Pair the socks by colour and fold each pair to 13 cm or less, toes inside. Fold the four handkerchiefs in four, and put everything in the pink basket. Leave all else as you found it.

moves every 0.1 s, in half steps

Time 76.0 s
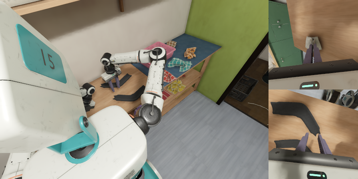C549 R450667401500600500427500432041e523590383 L392680337459578452550563559005e383602309

L502506504500500498500
L502512506
L502512506502500498500
L502506504502500500510
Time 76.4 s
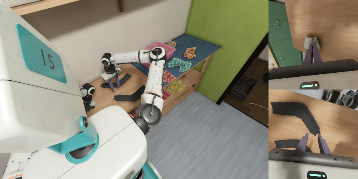C549 R450667401500600500427500432041e523590383 L392682338460578452551562560005e383604309

L502502502502500500505
hold
hold
L500498500500500500505
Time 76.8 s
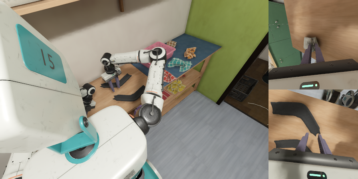C549 R450667401500600500427500432041e523590383 L392682339460579453551562560011e383604309

hold
L500498500
hold
hold
hold
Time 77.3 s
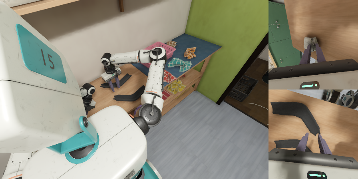C549 R450667401500600500427500432041e523590383 L392682339460579453551562560020e383604309

L500498502
L507492510504500496500
L517484521508500492500
L521476527511500491500
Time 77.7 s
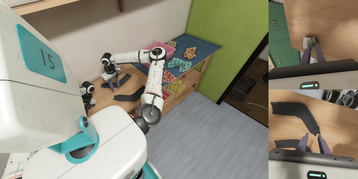C549 R450667401500600500427500432041e523590383 L394680342463582456553557563020e383602309

L521472525513500491507
L511472515515504487500
L502472504517506483515
L498474498519506481500
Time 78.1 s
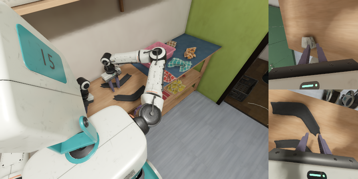C549 R450667401500600500427500432041e523590383 L396673344471590468560543567034e377597306

L496474496519508481517e440464459
L494472494519508481500
L491470489519508481507
L485470485519508481500
